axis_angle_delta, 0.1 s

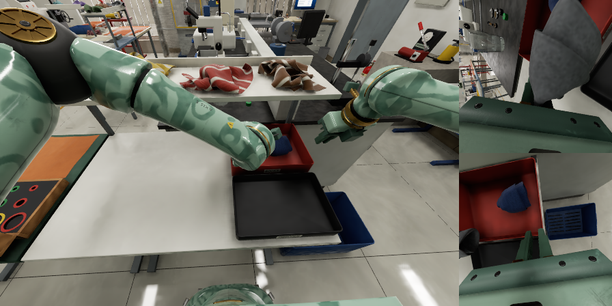R 511 -314 177, 37 4 -93, 9 -100 -1, 13. L 529 -43 157, 74 5 -67, -67 -4 -74, 7. Base. Head -3 48. Camera 173 -5 505, 67 -3 -74, -5 -100 0

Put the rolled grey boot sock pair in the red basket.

right position: 0.0 0.0 0.0
left position: 2.4 -1.2 -1.0; rotation: -0.05 -0.95 0.32 3.1; gripper: 0.5
base: 0.0 0.0 0.0
head: -0.1 0.1
